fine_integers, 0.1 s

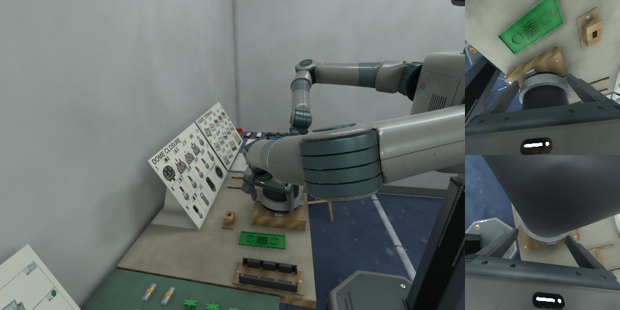R 508 -54 86, 14 40 -91, 94 -33 0, 128. L 559 70 86, -14 -40 -91, 94 -34 0, 128. Base. Camera 522 797 601, 21 -89 -41, -98 -21 -4
50821,-5371,8553,-23207,-16439,-5148,12787,55896,7036,8633,23306,16284,-5187,12800,0,0,0

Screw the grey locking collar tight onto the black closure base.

52741,-5740,8671,-20511,-19165,-4538,12786,54115,7391,8636,20564,18990,-4747,12800,-16,-5,-2
